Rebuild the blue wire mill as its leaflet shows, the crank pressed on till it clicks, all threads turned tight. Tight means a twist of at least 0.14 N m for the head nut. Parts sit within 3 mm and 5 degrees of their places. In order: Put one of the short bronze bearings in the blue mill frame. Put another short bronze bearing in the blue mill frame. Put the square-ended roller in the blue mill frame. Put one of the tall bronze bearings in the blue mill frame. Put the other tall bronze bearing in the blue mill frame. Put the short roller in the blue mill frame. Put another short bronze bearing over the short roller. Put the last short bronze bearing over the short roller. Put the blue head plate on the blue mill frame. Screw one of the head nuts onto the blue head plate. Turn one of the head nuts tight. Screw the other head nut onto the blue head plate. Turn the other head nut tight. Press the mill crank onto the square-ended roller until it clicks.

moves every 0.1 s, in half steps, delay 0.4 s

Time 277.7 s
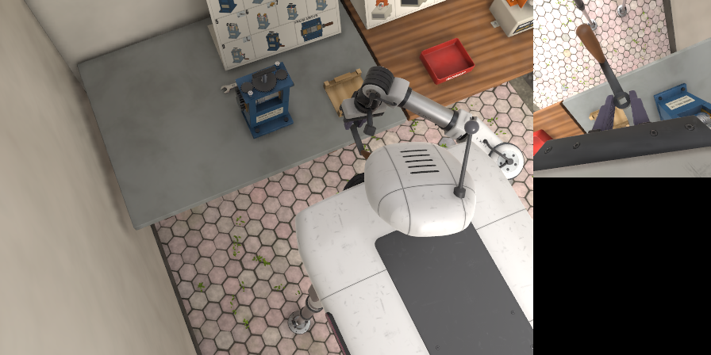C571 R558845412484599503408486463026e641815360

R413536592514426540500
R411538592508426541500
R411536592502426540500
R413536588498428540500
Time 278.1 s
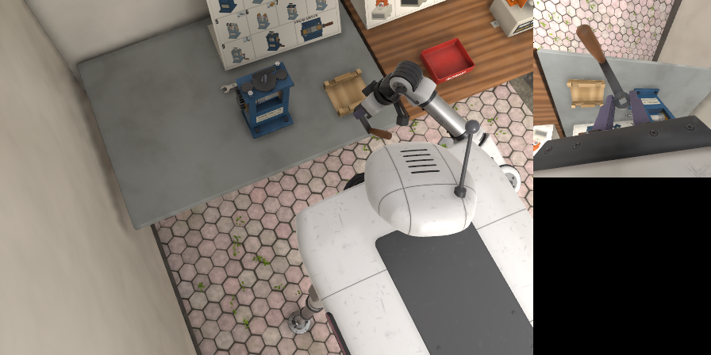C571 R557843421464593507437482425026e639829363

R420534581492432537500
R427530569489438533500
R436518538492460521500
R447508509497482510500
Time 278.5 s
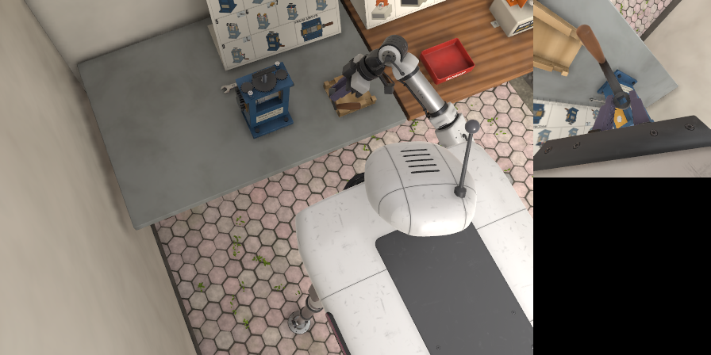C571 R537851442439577483497476403026e621846391

R470498495
hold
R500498500500500500500
R500500500
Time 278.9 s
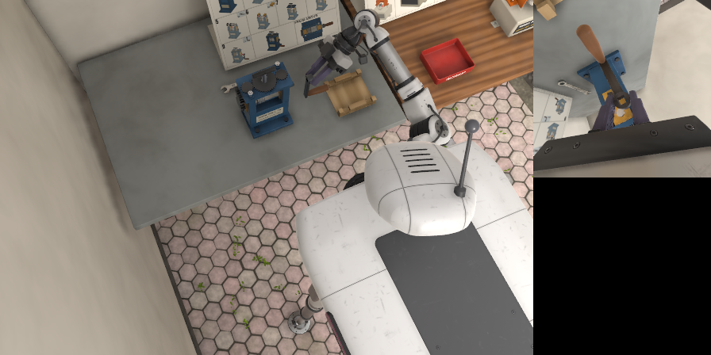C571 R524857453436563456535473410026e607848405

R498502502498500500500
R493516507490500495500
R489532513483500492500
R485542515479498490500
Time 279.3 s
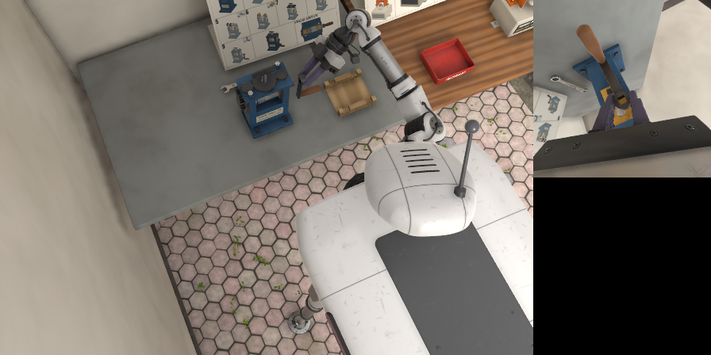C571 R521857453436562455537474411026e605848407

R486538515481500490500e472494523
R491522509487500493500e485490515
R498508504e495494506
R500500500500500500500e500496502
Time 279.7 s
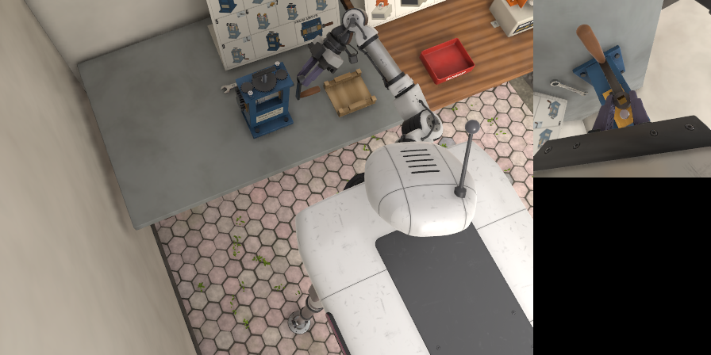C571 R519860454438561451536467413026e602848409

hold
hold
R498500500
R494498497
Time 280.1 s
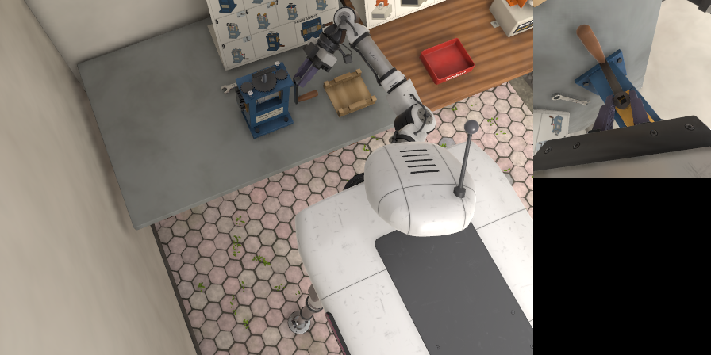C571 R517865456441559445535457417026e598847412

R490498495
R490500495
R492500497
R492500497
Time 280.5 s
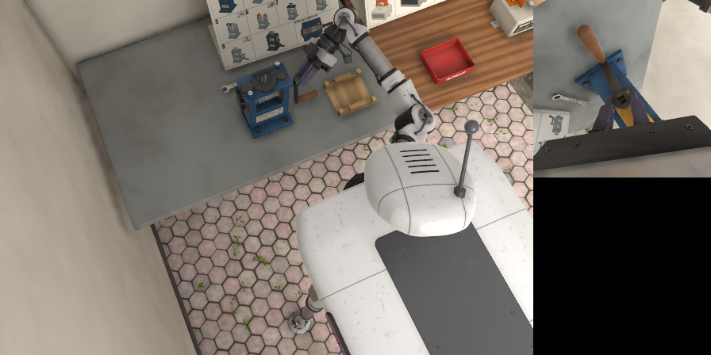C571 R517865456441559445535457417026e598847412

R490498497
R488500495
R488500495
R490500495
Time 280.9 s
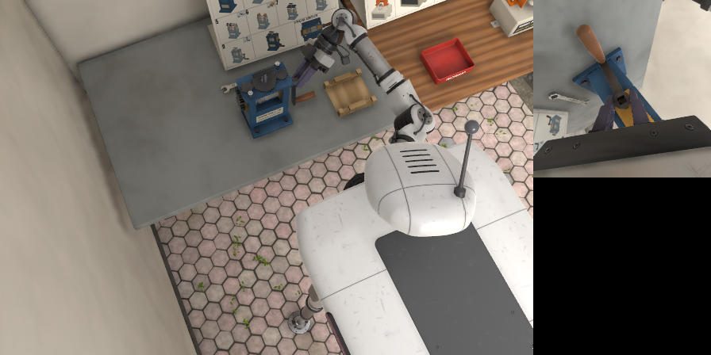C571 R515865455441559445535457417026e598847412

R490500497
R490500497
R488500495
R488500495
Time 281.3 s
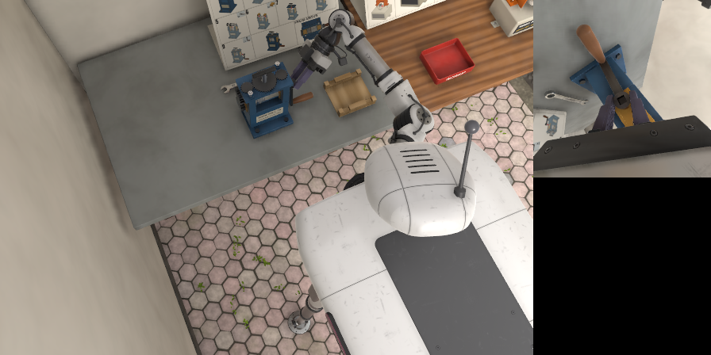C571 R513865454441559445535457417026e597848412

R486500495
R484500494
R500500500500500500500
R500500500500500502500
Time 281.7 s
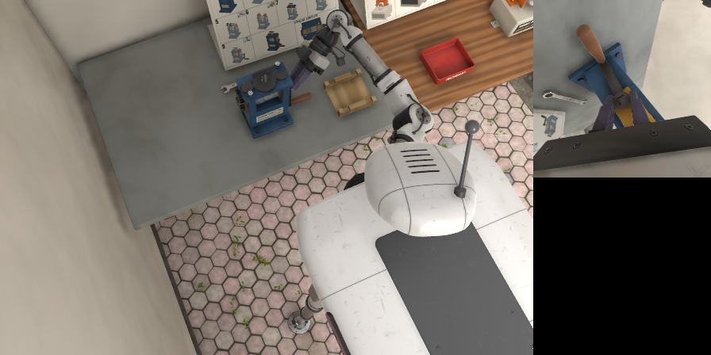C571 R512865454441559445535457416026e597848413

hold
hold
hold
hold
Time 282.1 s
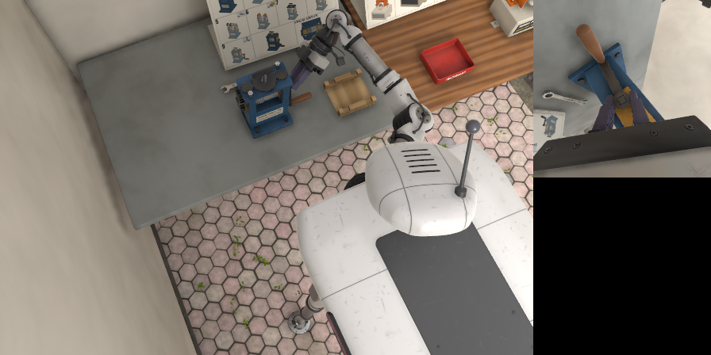C571 R512865454442560445535457416026e597847413

hold
R500500500503500506500
R502500502509500509500
R506500505511500509500
R507500507511500507500
R507500507508500505500
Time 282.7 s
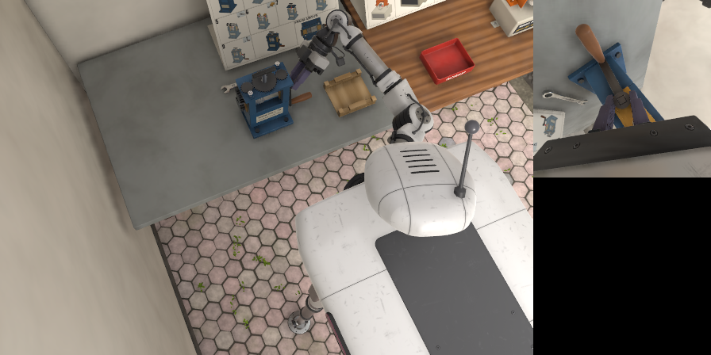C571 R512865454441560446535458416026e597848412

R506500505
hold
hold
R502500502
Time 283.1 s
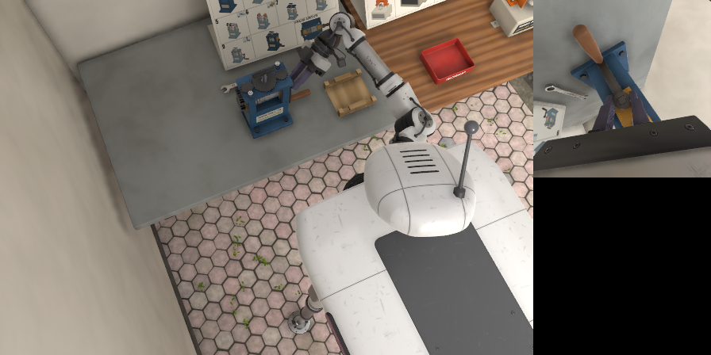C571 R512865454438560450537466413026e599849411

R500500502500500500514
R498500502
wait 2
R504498502
R521482514
R539464530
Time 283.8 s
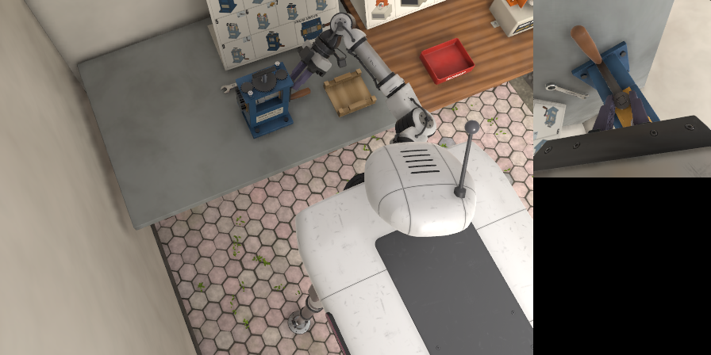C571 R512865454438560450537467413032e599850410

R554448541
R558444544e507442515
R554448541e509434515
R545458535e505442513
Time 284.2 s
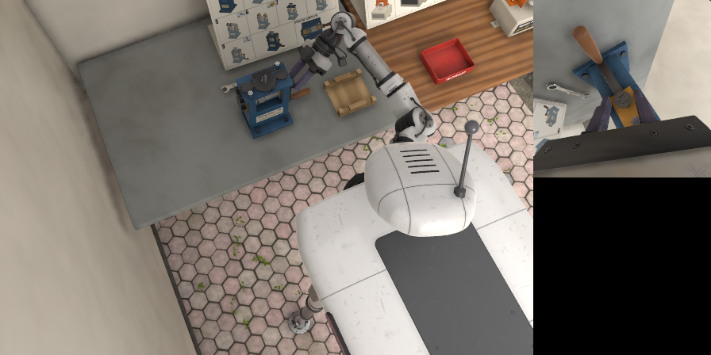C571 R513864455438560450537467413040e599849411

R526476521e499472506
R509490509
hold
hold
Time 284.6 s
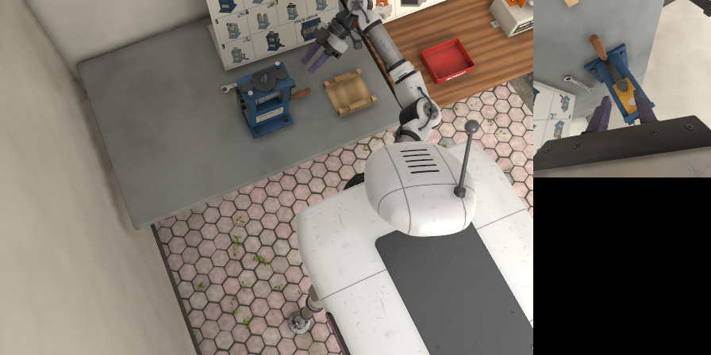C571 R524853464437560450537467413040e600838414

hold
hold
R502502498
hold
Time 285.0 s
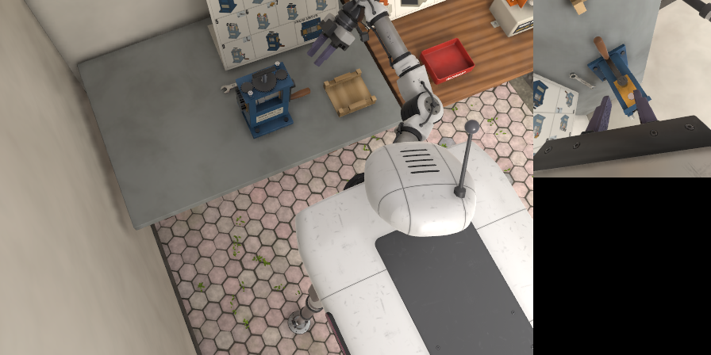C571 R528850467438560450537467413040e600834415

hold
hold
hold
hold
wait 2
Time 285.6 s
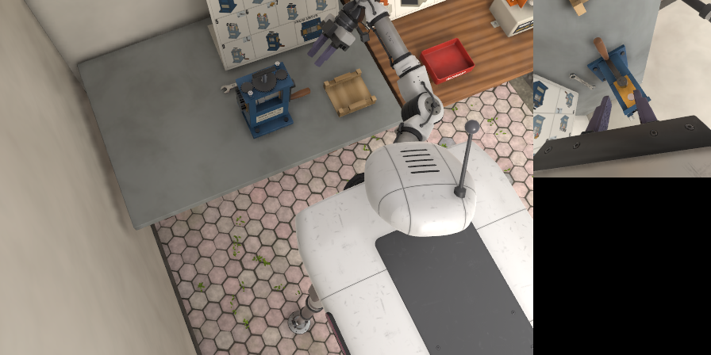C571 R528850466438560450537467413040e600834414

hold
hold
hold
hold
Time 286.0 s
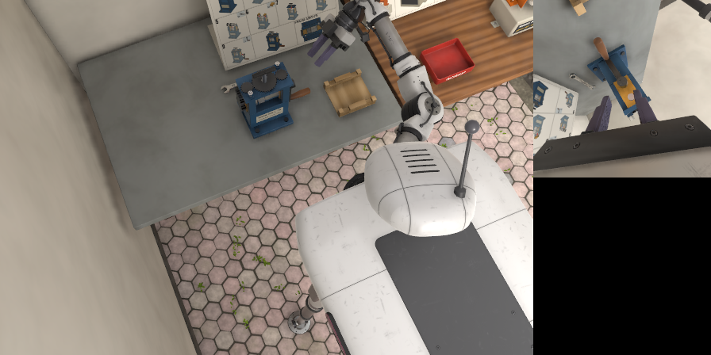C571 R528850466438560450537467413040e600834414

hold
hold
hold
hold
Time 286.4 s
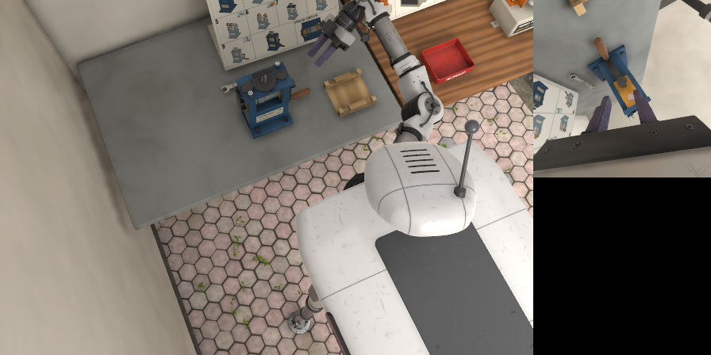C571 R528850466438560450537467413040e600834414

done
